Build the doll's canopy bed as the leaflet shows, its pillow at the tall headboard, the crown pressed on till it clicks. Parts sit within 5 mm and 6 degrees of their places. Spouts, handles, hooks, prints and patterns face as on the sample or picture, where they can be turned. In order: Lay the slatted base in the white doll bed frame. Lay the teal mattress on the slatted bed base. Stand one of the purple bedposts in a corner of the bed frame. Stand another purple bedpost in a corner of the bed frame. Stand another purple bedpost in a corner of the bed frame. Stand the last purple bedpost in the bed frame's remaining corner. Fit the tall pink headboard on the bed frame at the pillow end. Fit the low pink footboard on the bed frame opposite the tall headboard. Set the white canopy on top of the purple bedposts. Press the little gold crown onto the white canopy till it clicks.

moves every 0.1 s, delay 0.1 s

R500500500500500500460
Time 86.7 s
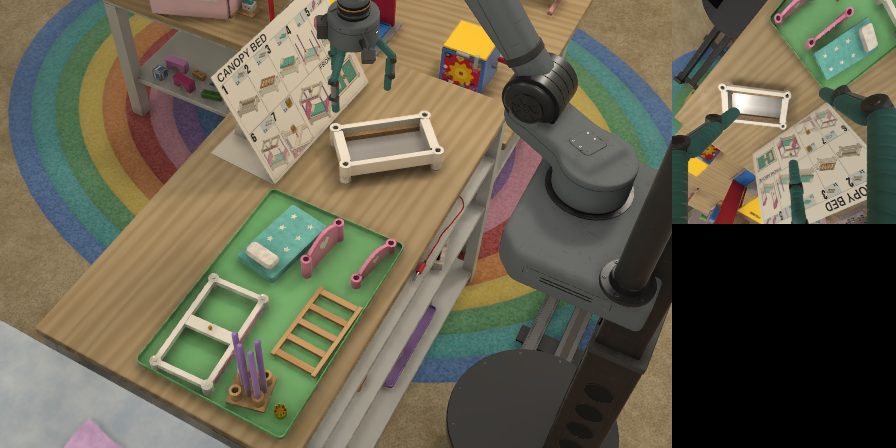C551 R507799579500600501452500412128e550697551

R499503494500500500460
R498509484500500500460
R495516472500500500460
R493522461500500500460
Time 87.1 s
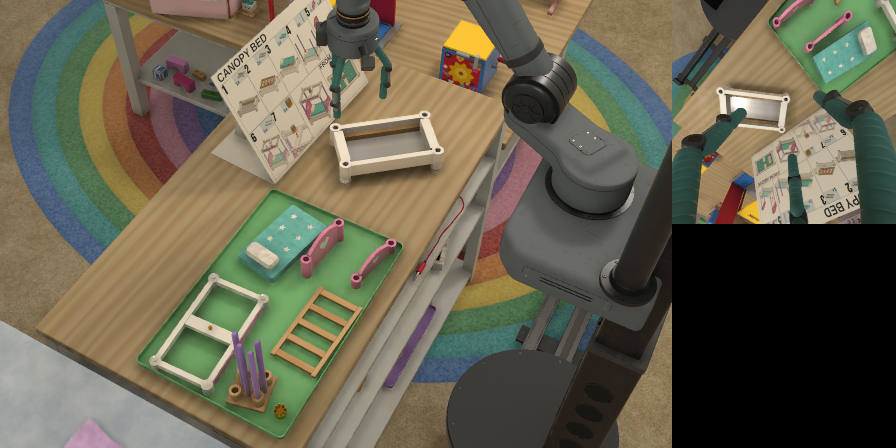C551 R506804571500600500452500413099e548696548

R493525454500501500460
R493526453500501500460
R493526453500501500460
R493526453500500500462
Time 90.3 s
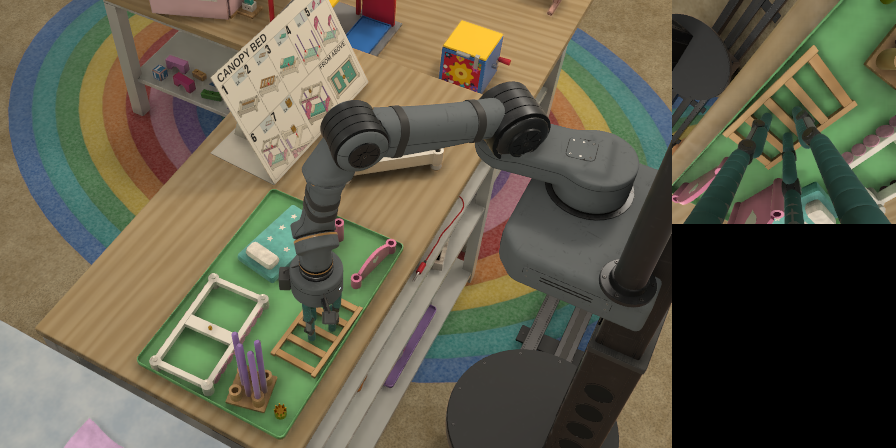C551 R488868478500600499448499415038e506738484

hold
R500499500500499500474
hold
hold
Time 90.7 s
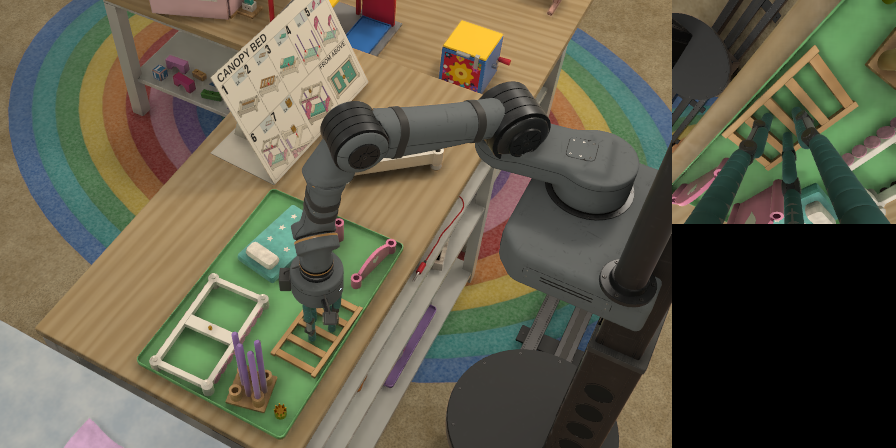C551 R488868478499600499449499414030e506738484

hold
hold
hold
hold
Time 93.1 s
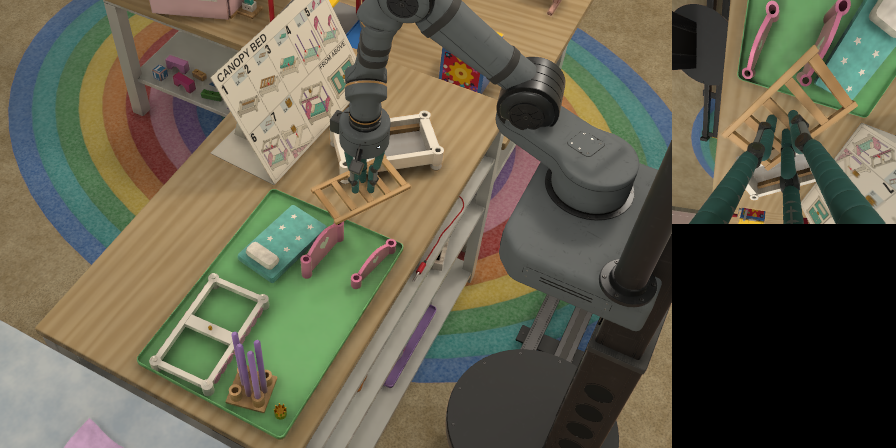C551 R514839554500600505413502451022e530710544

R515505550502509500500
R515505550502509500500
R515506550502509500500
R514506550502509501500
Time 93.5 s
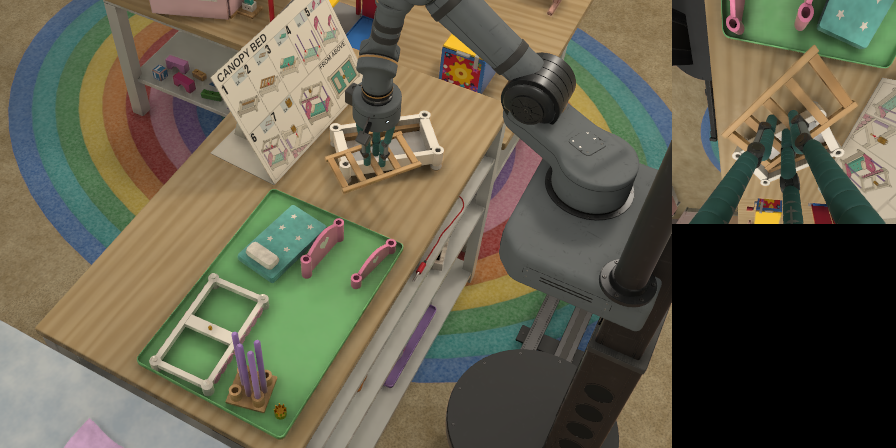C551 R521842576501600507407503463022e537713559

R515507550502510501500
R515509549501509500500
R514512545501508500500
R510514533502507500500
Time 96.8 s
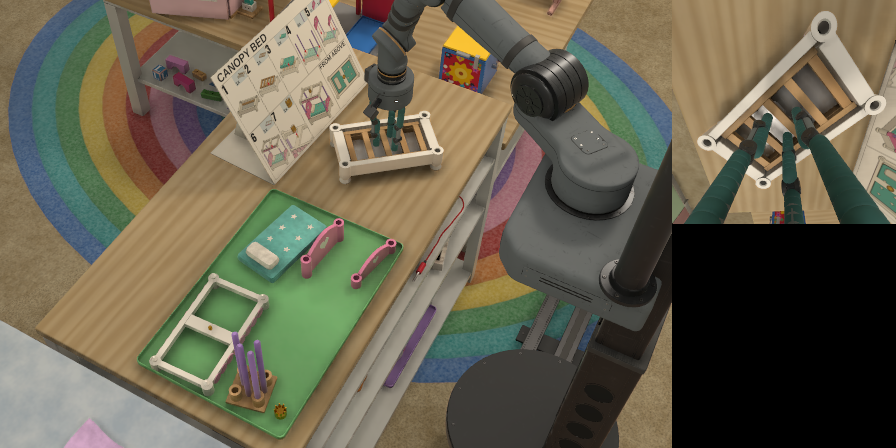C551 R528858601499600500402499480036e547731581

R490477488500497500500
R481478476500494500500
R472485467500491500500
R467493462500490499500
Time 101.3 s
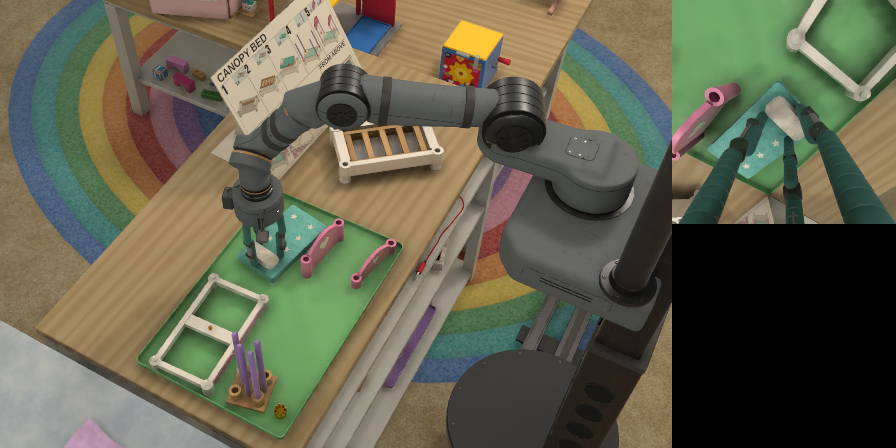C551 R459861522500600500437500422052e502746518

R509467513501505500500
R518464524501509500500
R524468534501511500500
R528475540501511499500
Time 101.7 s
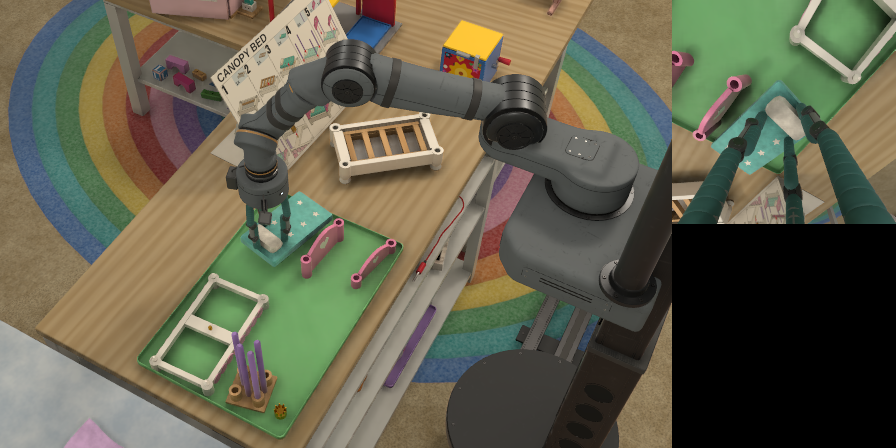C551 R464847529499600501431500428054e508730524

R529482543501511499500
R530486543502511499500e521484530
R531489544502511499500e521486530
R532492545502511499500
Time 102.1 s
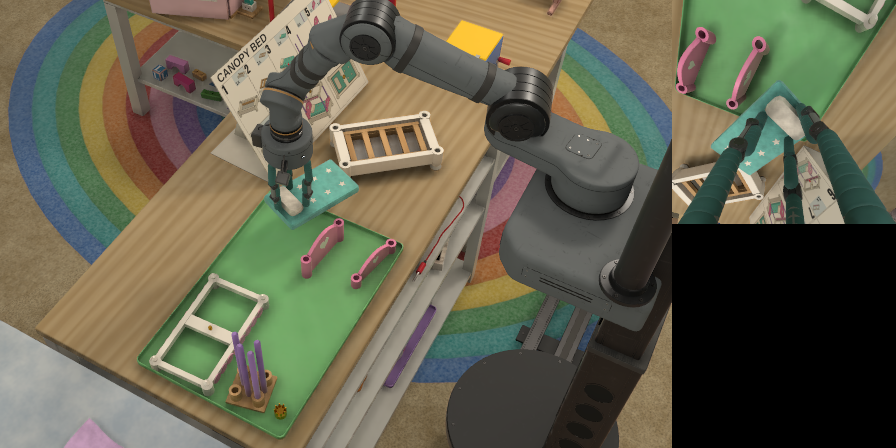C551 R477840547499600503420501441052e517722537

R532495545501511499500
R530498544502510500500
R531500544502510500500
R532503545502511500500
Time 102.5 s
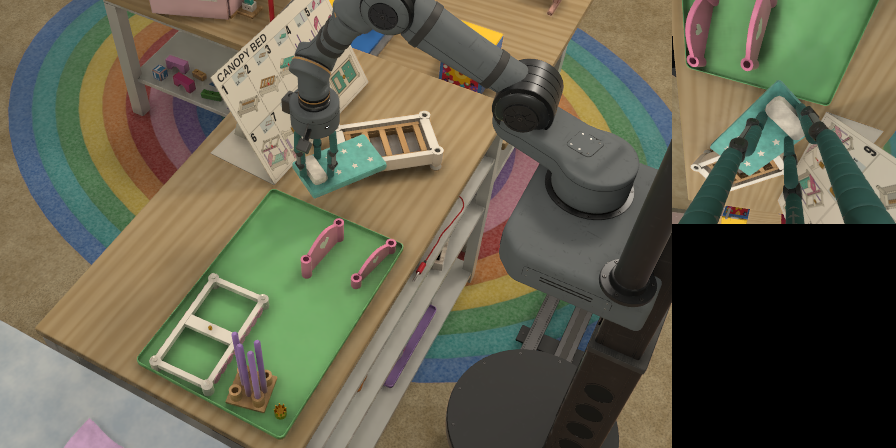C551 R491838566500600505411502454052e525718549

R531505545502511499500
R531507544502511499500
R530509543502511500500
R529510541502510500500
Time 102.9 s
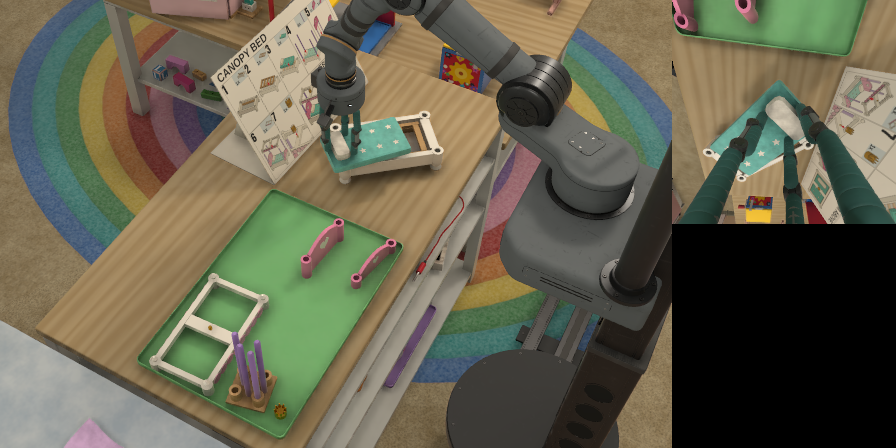C551 R505841586501600507405504470052e533720562

R522508532502508500500
R515506522501506500500
R507503511
hold
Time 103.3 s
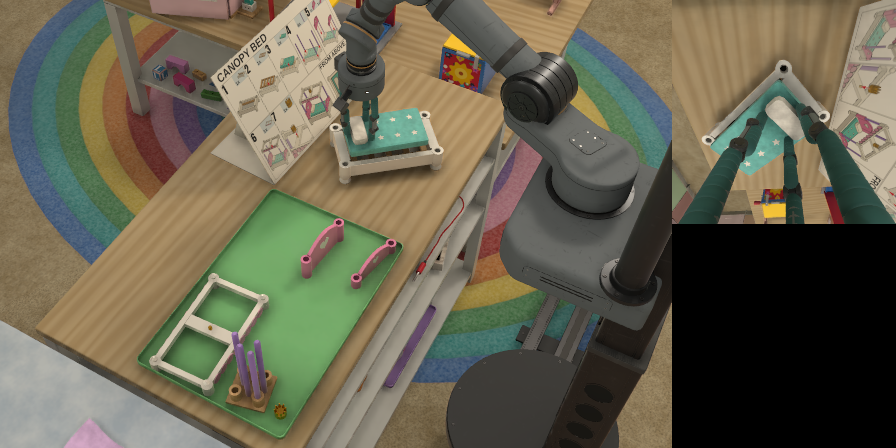C551 R514844598502600508402504480052e538723570

hold
hold
hold
R500503499501500498500
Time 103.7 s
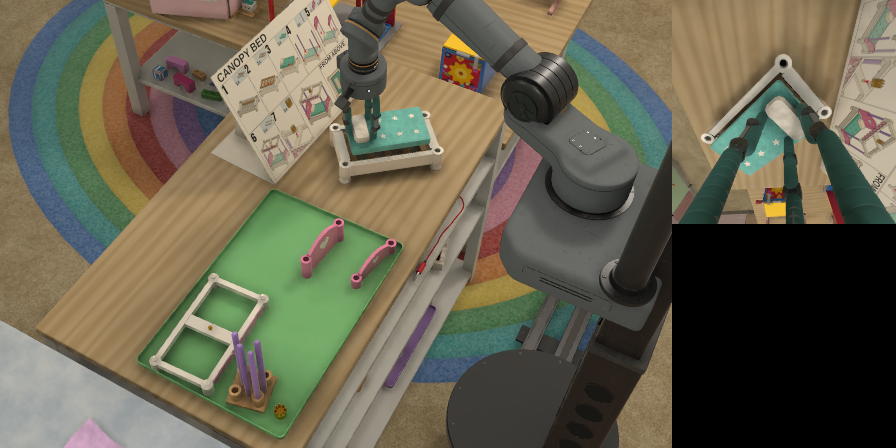C551 R514844598502600509402504480052e538723569

R500505500502501496500
R500507500
R500507500
R498505499
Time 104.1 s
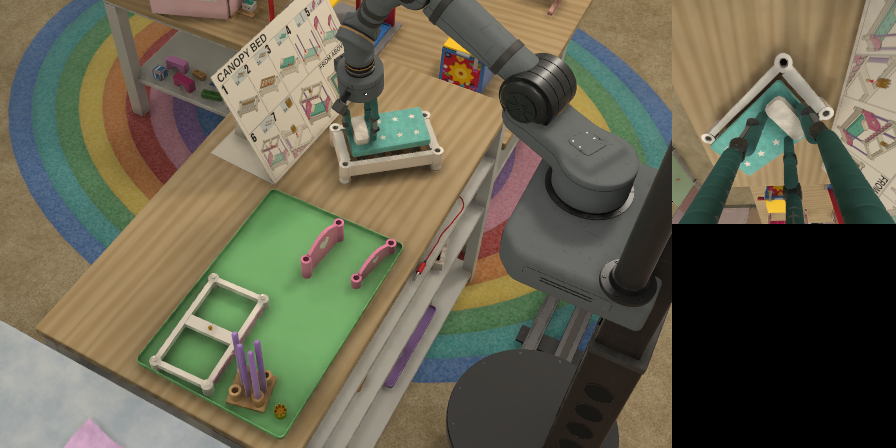C551 R514847598506599510402508481052e535726569

R496502499
R497501498499500502500
R500501499499500503500
R502501498
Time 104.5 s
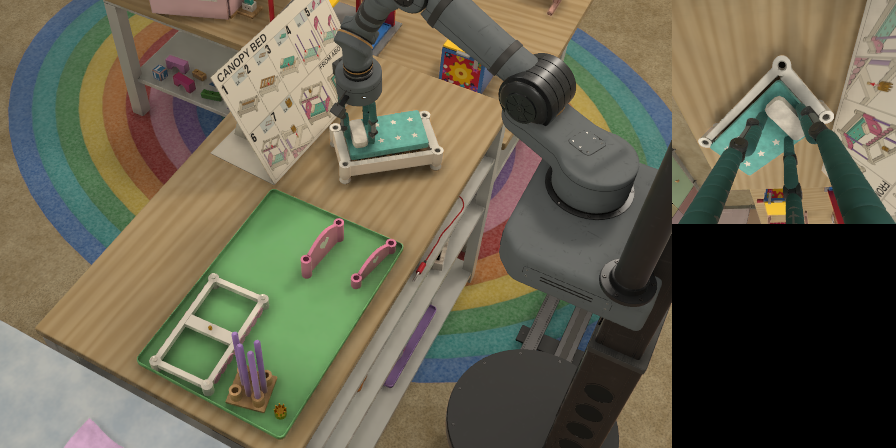C551 R513848598504599510402506481052e536726569

R503501497499500501500
R502503499497500499500
R500505502493500498500
R500506502493500499500
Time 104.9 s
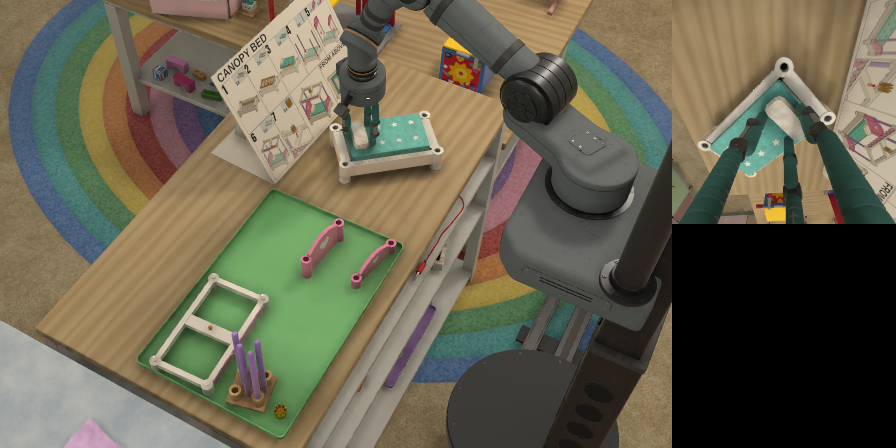C551 R513849598503600506402505481052e536728571

R499504502
R500501501499500500500
hold
hold
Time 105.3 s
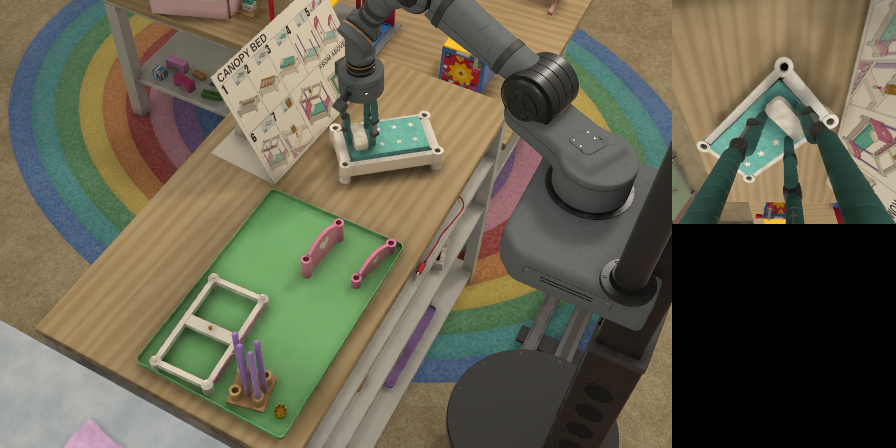C551 R514850598504600500402504480052e537730573

hold
R499501500500500500514
hold
hold
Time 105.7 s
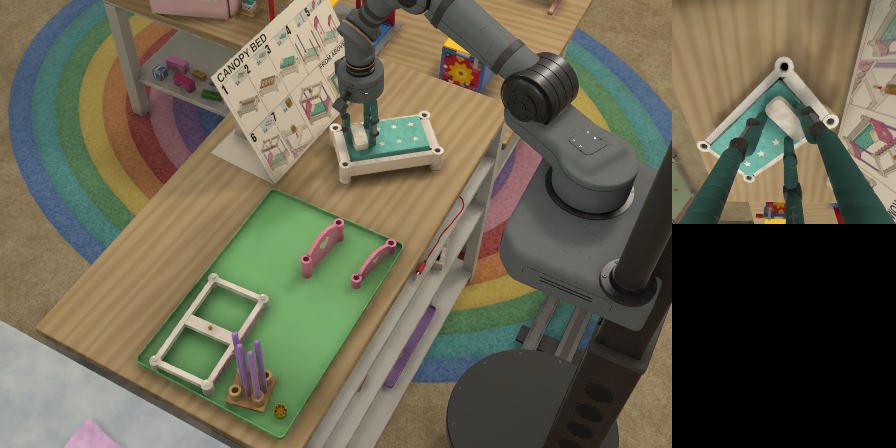C551 R513850598504600500402504480053e537730573

hold
hold
hold
R501498501
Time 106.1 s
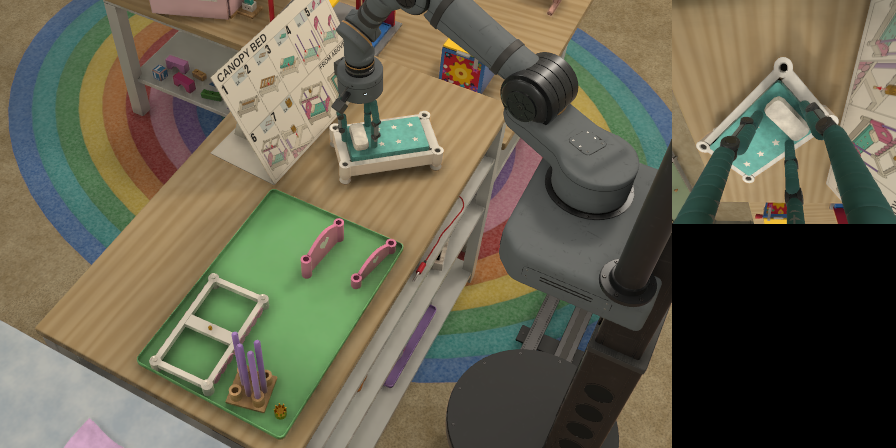C551 R513850598504600501402504480066e537731573

R501489501
R500479499
R496473489501501500500
R493473477500502500462
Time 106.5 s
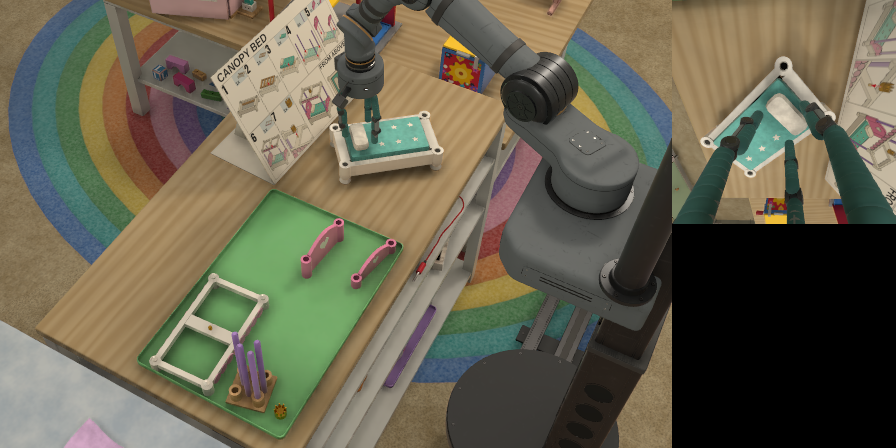C551 R513843597504600501402504481066e538724570

R488476463500503500500
R486481454500504500500
R485486449500504500500
R485489448499504500500
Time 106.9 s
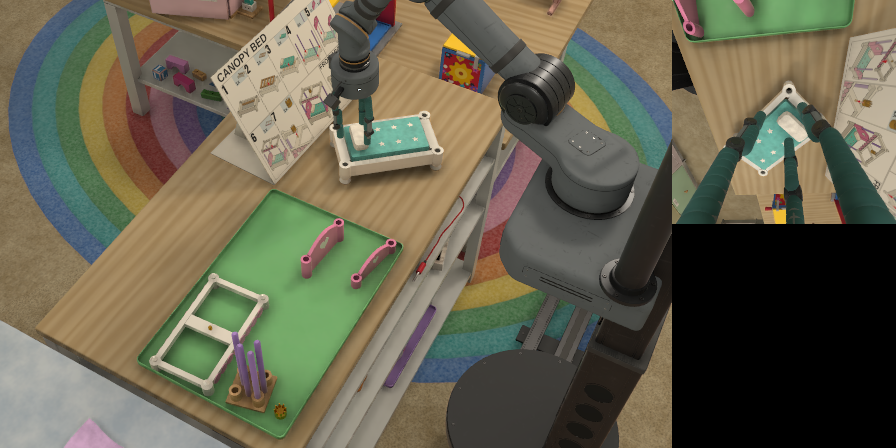C551 R508835581503600501401503486050e534713558

R484490448499504499500
R484491448500504500500
R484492448500504500500
R484492448499505500500
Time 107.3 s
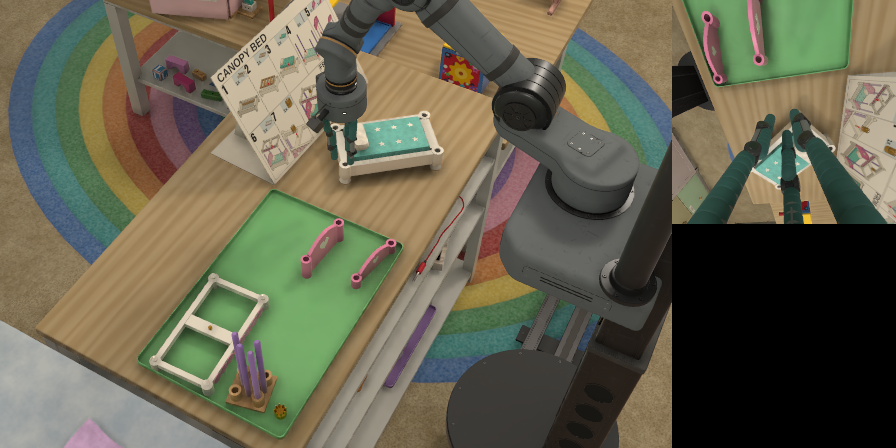C551 R501831559502600501400503492028e528708542

R484491448499505500500
R484492448500504500500
R485492449500504500500
R485492448499504500500
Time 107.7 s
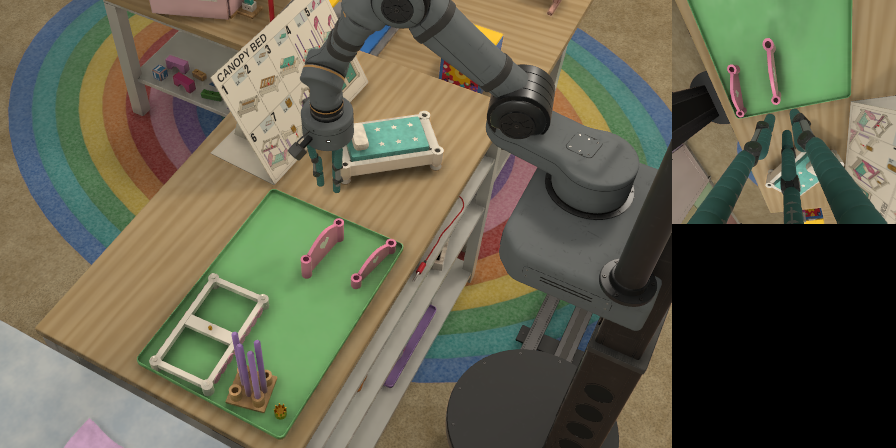C551 R493826533502600501400502499028e524705526

R484491448499504500500
R483491448500504501500e497500467
R484492448500504500500e497500467
R485492449499504500500
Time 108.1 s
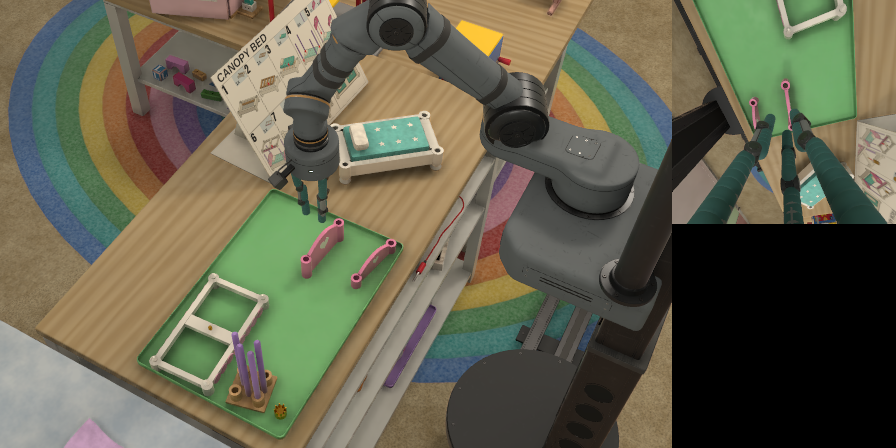C551 R486823511502600501400502506028e522704511

R484492448499504501500
R484492447500504501500
R484491447500504500500
R484491448500504500500
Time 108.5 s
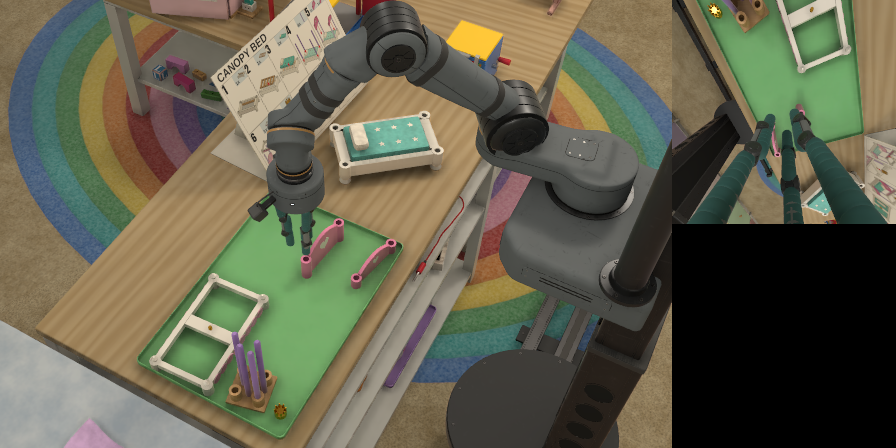C551 R479819491501600501401501511028e519705496

R483492449499504501500
R484492448499504501500
R484492448500504501500
R484492448500504501500
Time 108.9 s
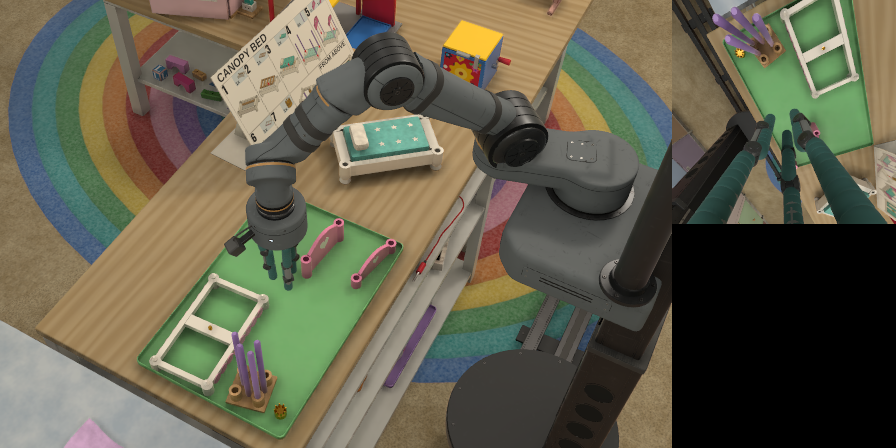C551 R472816469501600500402501517028e517708481

R484492449500504501500
R485492453500504500500
R488494461500503500500
R492496473499502501500
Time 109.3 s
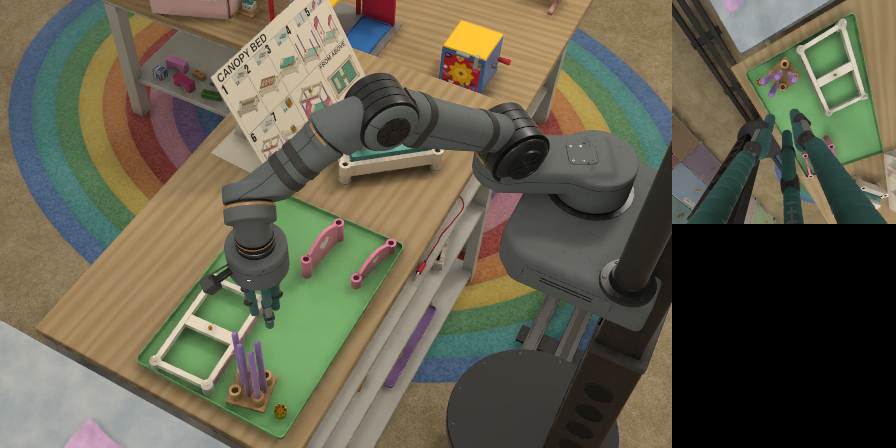C551 R465812447501600501403501523028e514715467

R495498487
R498499497
hold
R500500500500500500500
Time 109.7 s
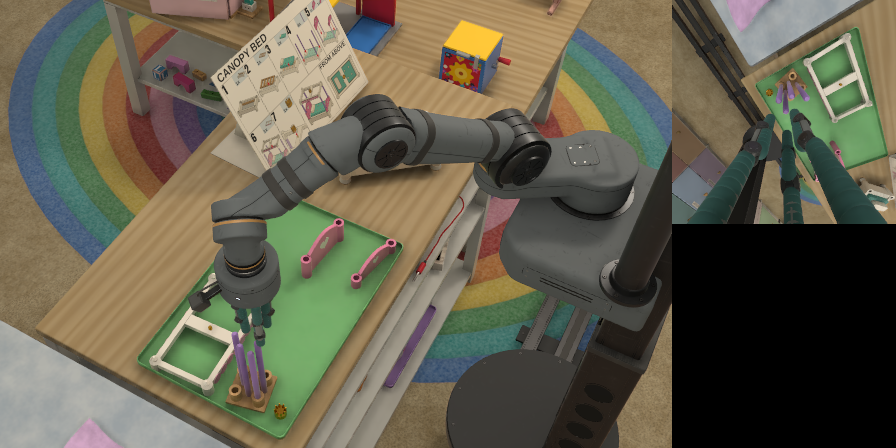C551 R464811442500600500403500525028e514717465

hold
hold
R498501500
R496501501
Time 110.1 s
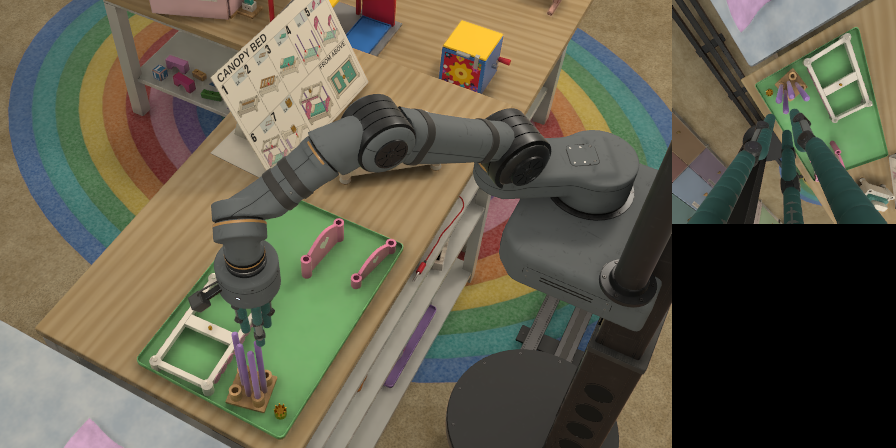C551 R463811442500600500403500525028e513717465

R496500501
hold
R500500500
hold
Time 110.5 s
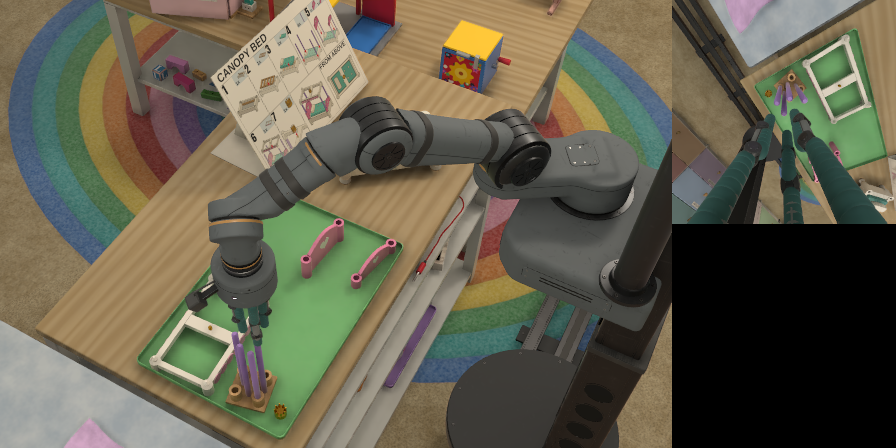C551 R463811442500600500403500525028e513718465

R500502500
R499510500500500501500
R500519500499500501500
R500524500
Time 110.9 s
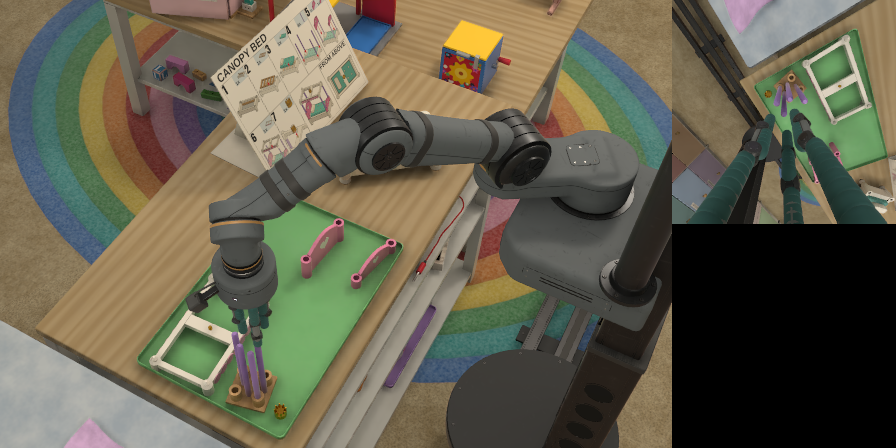C551 R462814442500600500403500525028e512719465

R500524500
R500522499
R500518500
R500510500
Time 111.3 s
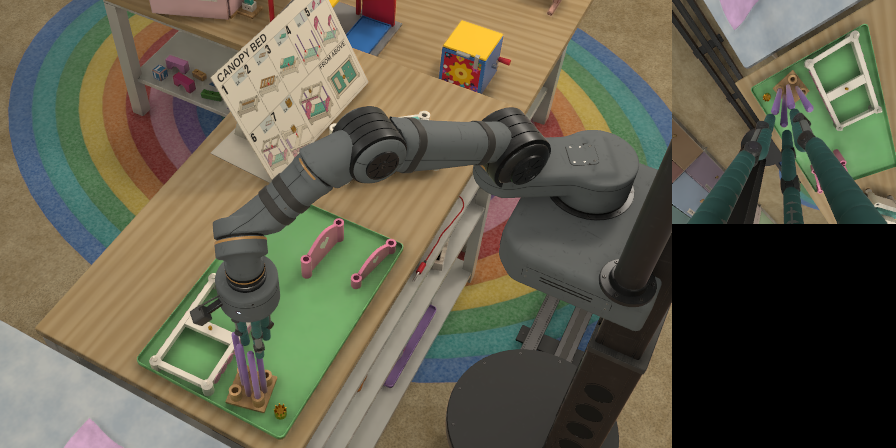C551 R462824442500600499403500525028e510724464

R500503500
hold
R500500500500500500472
hold
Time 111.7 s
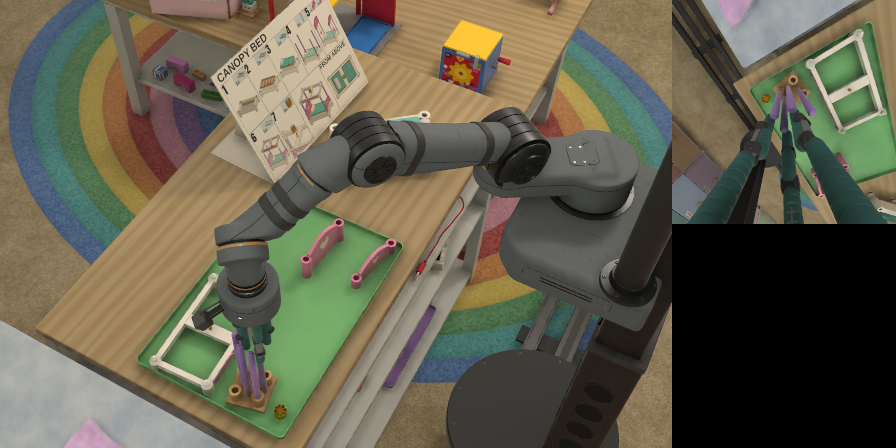C551 R463826442499600499403500524028e510724464

hold
hold
hold
hold
